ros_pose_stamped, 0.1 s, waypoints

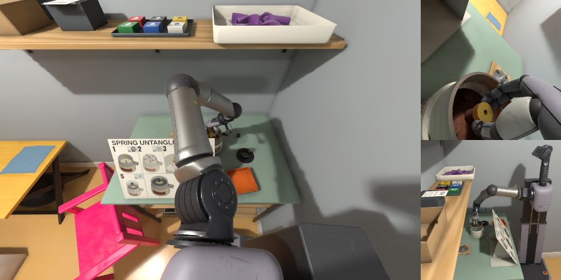R 85 -576 113, 0 0 -100, 98 -20 0, 22, tips 13 22 104, 20 56 105, 5 56 105, -8 34 55. Base. Head -86 52. Camera 55 -79 694, 5 -62 -78, -100 -7 0
pose: {position: {x: 0.0849, y: -0.5763, z: 0.1131}, orientation: {x: 0.774, y: 0.633, z: -0.001, w: 0.000}}
gripper: {position: 0.0216}
thumb: {thumb_x: 0.0126, thumb_y: 0.0218, thumb_z: 0.1039}
index: {index_x: 0.0199, index_y: 0.0565, index_z: 0.1052}
middle: {middle_x: 0.0054, middle_y: 0.0555, middle_z: 0.1052}
ring: {ring_x: -0.0083, ring_y: 0.0339, ring_z: 0.0547}
base: {forward: 0.0000, left: 0.0000, turn_left: 0.000}
head: {pan: -1.497, tilt: 0.900}

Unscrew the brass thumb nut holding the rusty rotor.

pose: {position: {x: 0.0843, y: -0.5759, z: 0.1138}, orientation: {x: 0.770, y: 0.639, z: 0.000, w: 0.000}}
gripper: {position: 0.0038}
thumb: {thumb_x: 0.0167, thumb_y: 0.0558, thumb_z: 0.0880}
index: {index_x: 0.0177, index_y: 0.0391, index_z: 0.0992}
middle: {middle_x: 0.0043, middle_y: 0.0397, middle_z: 0.0974}
ring: {ring_x: -0.0083, ring_y: 0.0339, ring_z: 0.0532}
base: {forward: 0.0003, left: 0.0002, turn_left: 0.000}
head: {pan: -1.487, tilt: 0.898}
